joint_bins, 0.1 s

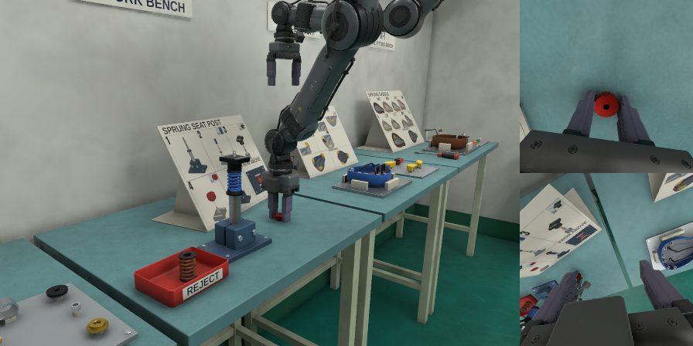R joints 31 -11 -18 69 1 -101 21, 571 -40 378, 0 0 -100, 0 -100 0, 94. L joints 9 -11 2 38 17 -46 89, 363 152 15, 0 0 -100, -98 -20 0, 34. Torso joints 771. Base. Camera -397 822 376, 76 -60 -23, -62 -79 0

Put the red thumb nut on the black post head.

128 128 128 128 128 128 128 255 128 128 128 128 128 128 128 53 128 128 128 128
